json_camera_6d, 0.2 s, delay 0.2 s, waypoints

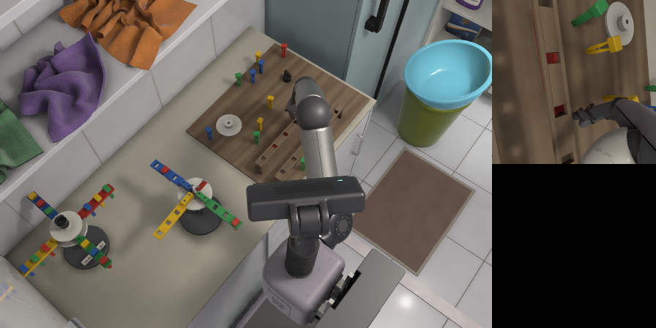R 200 -170 1687, 57 29 77, -80 -2 60, 81, tips 13 -11 103, 20 88 105, 5 90 105, -8 34 55. Base. Camera 2282, -4 -47 -88
{"arm": {"position": [0.200, -0.170, 1.687], "rotation": [-0.190, 0.958, -0.214, -0.799, -0.024, 0.601], "gripper": 0.081, "thumb": [0.013, -0.011, 0.103], "index": [0.020, 0.088, 0.105], "middle": [0.005, 0.090, 0.105], "ring": [-0.008, 0.034, 0.055]}, "base": [0.000, 0.000, 0.000]}

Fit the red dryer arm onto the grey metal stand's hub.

{"arm": {"position": [0.201, -0.163, 1.700], "rotation": [-0.190, 0.958, -0.214, -0.799, -0.024, 0.601], "gripper": 0.081, "thumb": [0.013, -0.010, 0.103], "index": [0.020, 0.089, 0.104], "middle": [0.006, 0.089, 0.105], "ring": [-0.008, 0.034, 0.055]}, "base": [0.000, 0.000, 0.000]}
